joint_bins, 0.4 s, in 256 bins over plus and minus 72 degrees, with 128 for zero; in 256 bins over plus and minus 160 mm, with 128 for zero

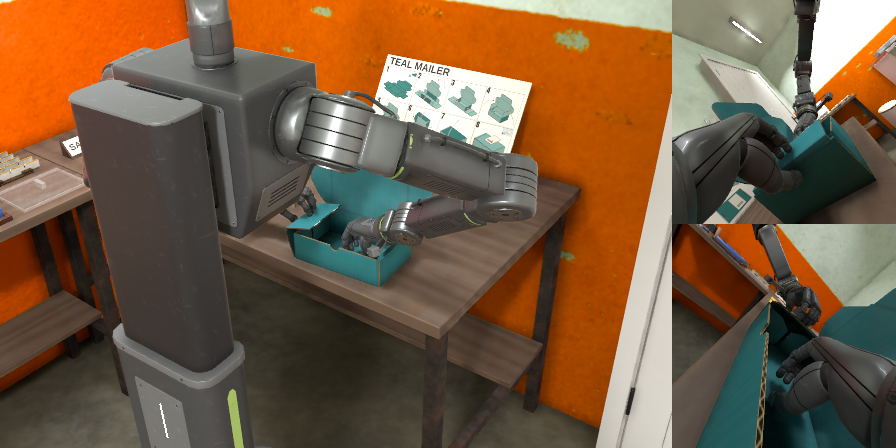R joints 60 38 -113 99 15 1 39, 387 -7 21, 8 33 -94, 21 92 34, 19, tips 13 24 105, 17 56 106, 3 56 106, -11 56 102, -23 58 92. L joints 5 45 -36 89 143 -54 -114, 386 126 73, 15 -75 -65, -13 63 -76, 25, tips 13 -20 105, 18 -58 106, 3 -57 105, -10 -58 102, -23 -60 92. Torso joints 767. Base. Camera -688 -762 879, 69 51 -51, 58 -81 -3

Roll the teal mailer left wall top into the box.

128 128 128 128 128 128 128 121 128 128 128 128 128 128 128 128 128 128 128 128 128 128 128 142 134 112 139 101 143 148 73 128 128 128 128 128 128 128 128 128 128 128 128 128 128 128 128 128 128 128
